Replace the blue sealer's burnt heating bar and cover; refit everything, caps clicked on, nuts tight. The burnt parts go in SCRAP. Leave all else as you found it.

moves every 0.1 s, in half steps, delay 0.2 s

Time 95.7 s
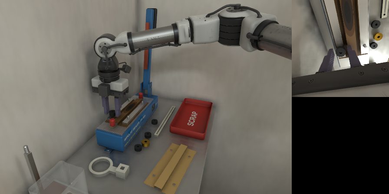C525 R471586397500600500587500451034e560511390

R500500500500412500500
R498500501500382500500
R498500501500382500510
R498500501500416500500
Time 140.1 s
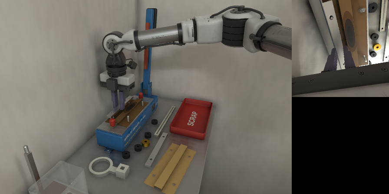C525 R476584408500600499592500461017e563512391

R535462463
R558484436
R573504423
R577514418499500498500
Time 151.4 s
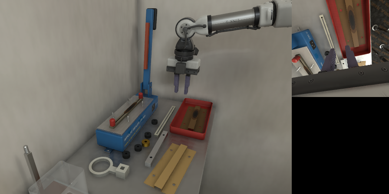C525 R528575421500600499588499453026e611501390

R393488540501534502500
R397490542501534502500
R404502542501532502500
R418520537501528502500
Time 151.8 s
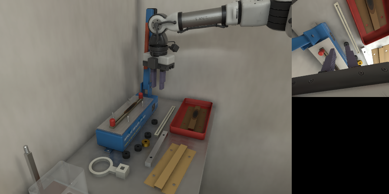C525 R507572428500600499575499434026e589503393

R447536526503522500500
R477538512503514500500
R495528503
R501510502
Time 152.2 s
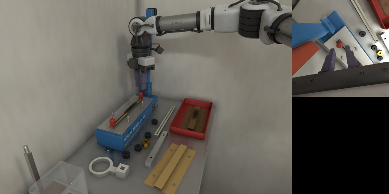C525 R495578433501600499563499423026e574508393

hold
hold
R500514500
R500528500
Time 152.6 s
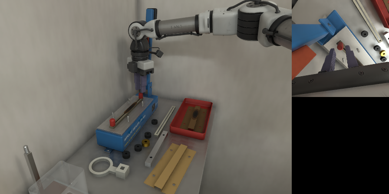C525 R495579433500600500563500422026e575509393

R500532500
R500526500
R500514500
hold
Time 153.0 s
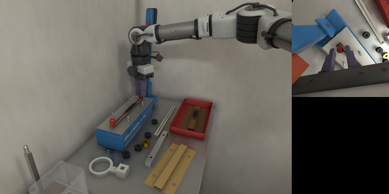C525 R495585433500600500563500422026e574511393

hold
R500500500500500500483
hold
hold
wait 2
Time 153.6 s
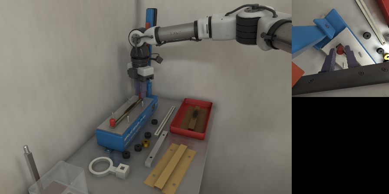C525 R495585433500600500563500422018e574512393

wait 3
R500490500
R500482500
R500472500
R502460499500500500500
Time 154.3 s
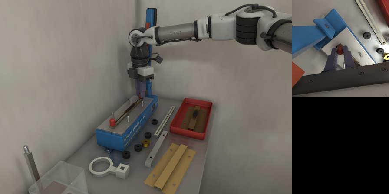C525 R495585433500600499563499422017e574511393

R507454493
R513464483
R524492465
R533524454
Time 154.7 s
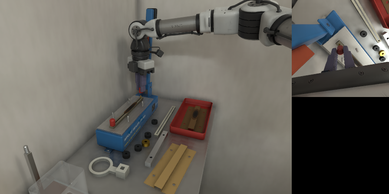C525 R496577432500600500563500422017e576507393

R529548465e537516508
R511552485e515528507
R500544497
R500530500
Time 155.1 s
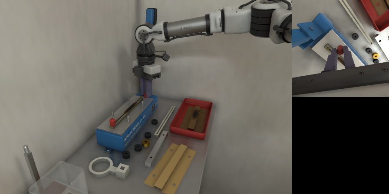C525 R501584425500600499563499422017e583508394

R500514500
hold
R500504500
hold
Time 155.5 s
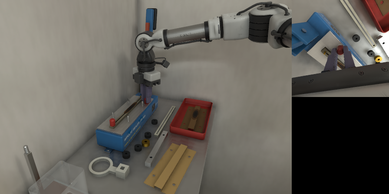C525 R501587425500600500563499422017e583510394

hold
R500502500500500500510
R500500500500500500506
hold
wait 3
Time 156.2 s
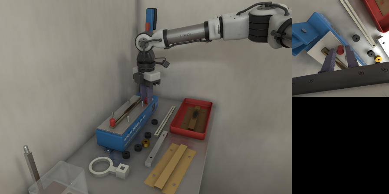C525 R501587425500600500563499422023e583510394

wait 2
R500480500500500500503
R497462495500496500500
R484446474500488500500
R469448451500480500500
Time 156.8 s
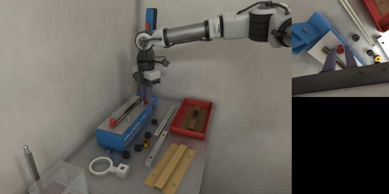C525 R500584425500600500564500423023e583508394

R453458428500476500500
R445476414500474500500
R440484406500472500500
R440488406500472500500
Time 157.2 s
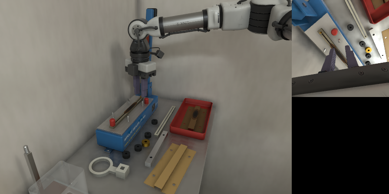C525 R492575412500600500575500434026e579503393

R440486406497472500500
R441490407497474500500
R445502414500474500500
R454516425500476500500
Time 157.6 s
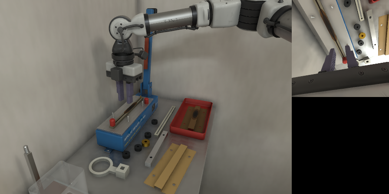C525 R480573393500600499586499449026e569502390

R471530452500482500500
R486536481
R498528497500496500500
hold
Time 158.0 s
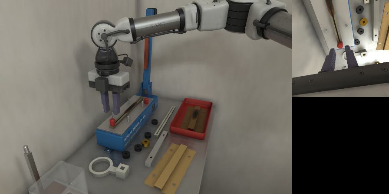C525 R473578383501600500592499460026e562504389

hold
hold
R498514501
R498526501
R500532500
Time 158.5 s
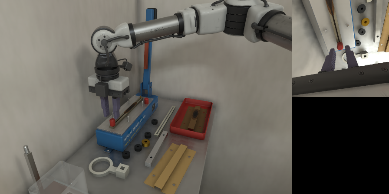C525 R473579383501600500592499461026e561505389

R500526500
hold
hold
R501500502
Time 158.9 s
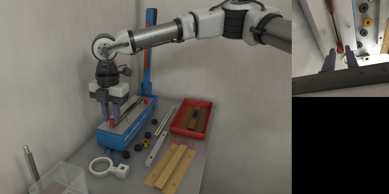C525 R473585383501600499592499461026e561508389

R501500502498500501483
hold
R500500500
hold
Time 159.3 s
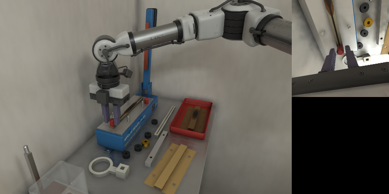C525 R473585383500600499592499461026e561508390

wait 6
R499500498
hold
hold
R499492498
R499482498
R499472498
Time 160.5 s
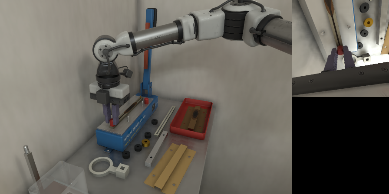C525 R473585383500600499592499461017e561508390

R500462497
R506452495
R516464496
R534492496
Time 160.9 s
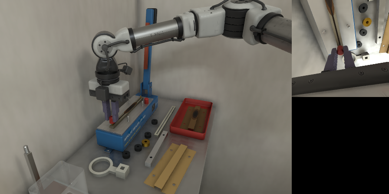C525 R473580382500600499592500461017e562505389

R549524492
R537546493
R516550498
R503542500
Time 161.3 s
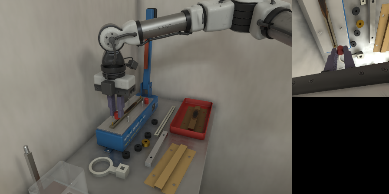C525 R480580381500600499592500461017e569504391

R500530500
R500514500
hold
R500504500
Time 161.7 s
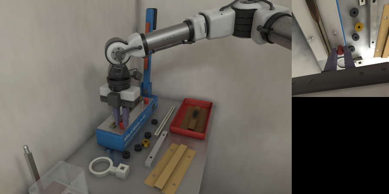C525 R481587381500600499592499461017e568507391

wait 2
R500502500502500499510
R500502500502500499506
hold
R500500500
hold
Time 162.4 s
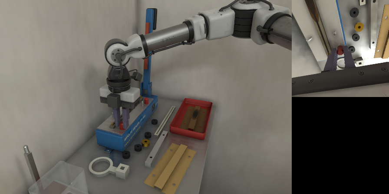C525 R481587381501600499592499461027e568507391

hold
hold
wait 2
R500482500e506498501
R501462504
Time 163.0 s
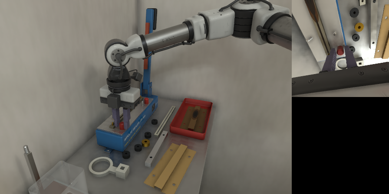C525 R481587381501600499592499461023e568507391

R503448525
R505446551
R508462580
R510480596
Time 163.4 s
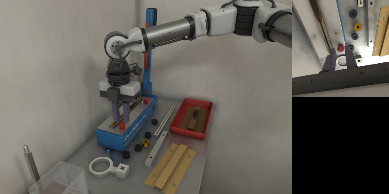C525 R482580384500600500592499461023e570504391

R510500599
R509512587
R506526557
R503532528
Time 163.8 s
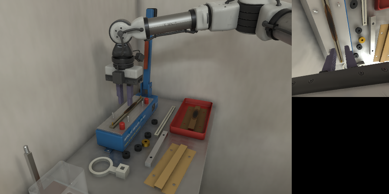C525 R483576402501600499592499461023e572506392

R500524507
hold
hold
hold
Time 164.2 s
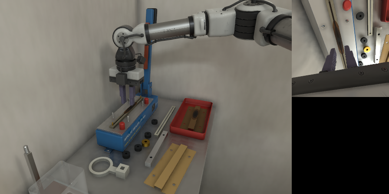C525 R484581408501600499592499461023e571508392

hold
R500512500
R500524500
R500532500
R500530500
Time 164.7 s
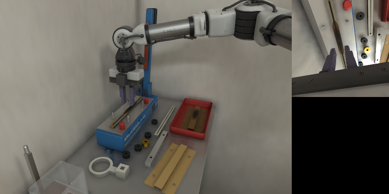C525 R484583408501600499592499461023e571509392

R500524500
R500518500
R500510500
hold
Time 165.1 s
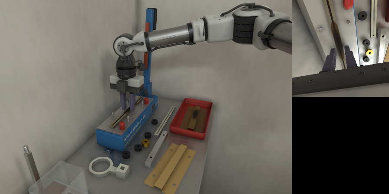C525 R484588408501600499592499461023e571512393

hold
R500500500498502501487
hold
R500500500500500500500
hold
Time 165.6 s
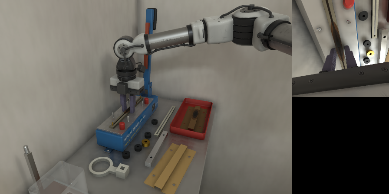C525 R484589408500600499592499461023e571512393

hold
hold
hold
hold
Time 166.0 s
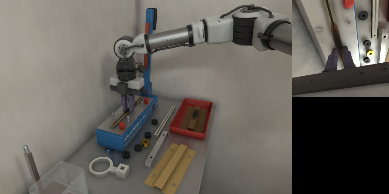C525 R484589408500600499592499461015e571512393

R500490500
R500480500
R500474500
R500474500
R503466500
R510458500
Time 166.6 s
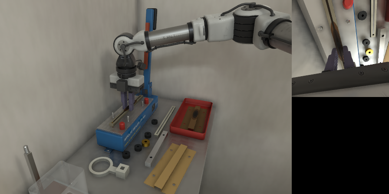C525 R484585408500600499592499461015e571510393

R540462501
R576476502
R606496503
R616512503
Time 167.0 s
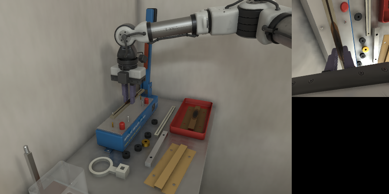C525 R489578408500600500592500461015e579505393

R616520510
R616522520499498498500
R612522536e598512489
R607524549e587516487
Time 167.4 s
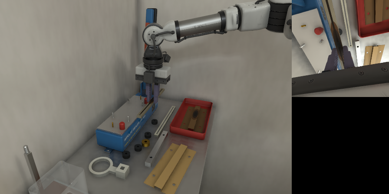C525 R512580409500600500592500461015e601503392

R601528558
R595534560
R575556550
R553576536500498500500
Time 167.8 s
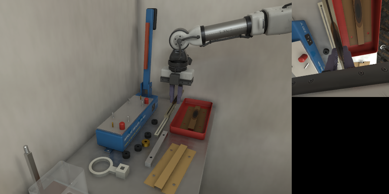C525 R533585419500600499592500462015e617507390

R526580519
R510568507
R500546500
R500530500
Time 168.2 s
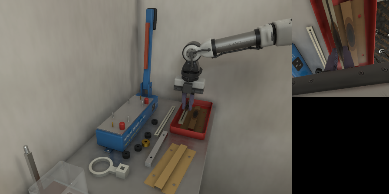C525 R542600425500600499593500463015e620515390

R498514501
R500506500
hold
hold
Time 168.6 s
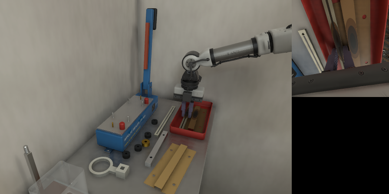C525 R542605425500600499593500463015e620516390

R500502500500500500510
R500502500500500500506
hold
hold
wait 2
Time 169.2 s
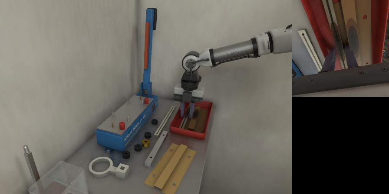C525 R542605425500600499593500463025e620517390

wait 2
R500484500
R498468497
R487454489
R474454484500502500500
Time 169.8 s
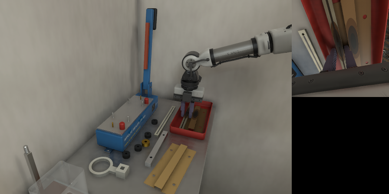C525 R542603425500600499593500463021e620515390

R450468502
R433488526
R430508543500502500500
R444518545
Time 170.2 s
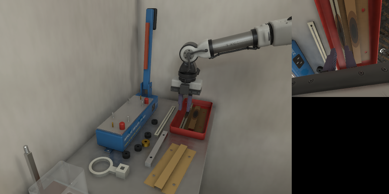C525 R535596425500600499592500462021e613512392

R467526533
R486528518
R496522505
hold
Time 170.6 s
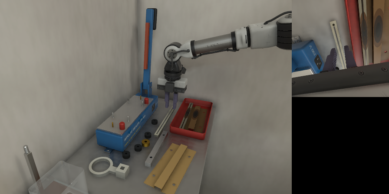C525 R526600432500600499592499461021e603517394

hold
hold
hold
R500510497
R501520494
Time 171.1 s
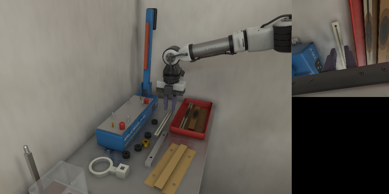C525 R525602433500600499592500461021e603518394

R502526496
R502520499
R500512500
hold
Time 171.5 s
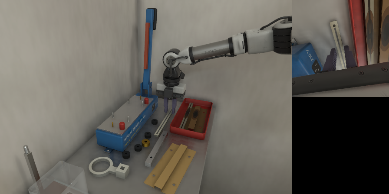C525 R526605432500600499592500461021e603520395

hold
R501500502500502500488
hold
R500500500500500500500
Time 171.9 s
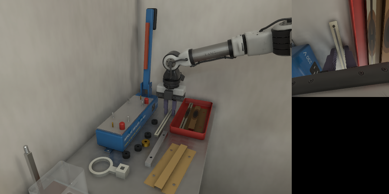C525 R526606432500600499592500461021e603520395

hold
hold
hold
hold
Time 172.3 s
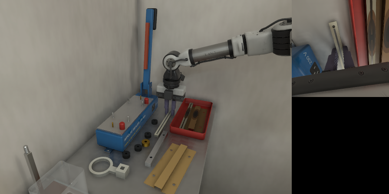C525 R526606432500600499592500461015e603520395

R500500500500500500494
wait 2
R500488500
R500472500
R500450500
R499432498
R495412496
R487404492
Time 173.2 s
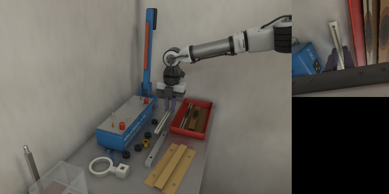C525 R526600432500600499592500461015e604515394

R462418481
R433442469
R410470461
R404488458e427506505
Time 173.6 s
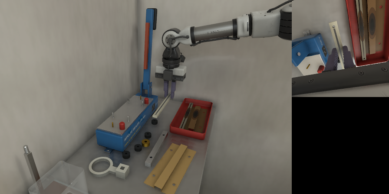C525 R521582429500600499592500461015e600507393

R408500458
R416504462
R435504471
R455508478
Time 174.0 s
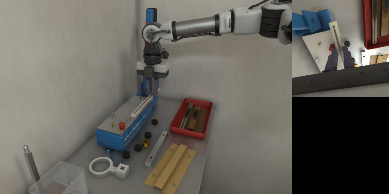C525 R502580421500600499592499461015e585508394

R479506491
R492502496
hold
hold
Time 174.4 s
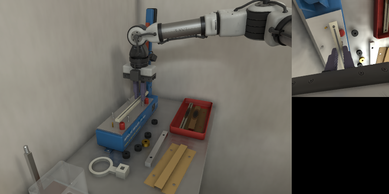C525 R494581418500600499592499461015e580509394

R486500508
R472502513
R471510511
R480516507
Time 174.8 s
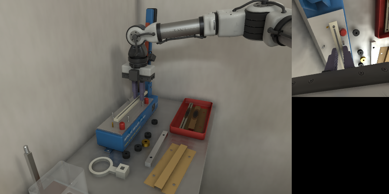C525 R492581419500600499592499461015e577510394

R491520504
R497520502
R500516500
hold
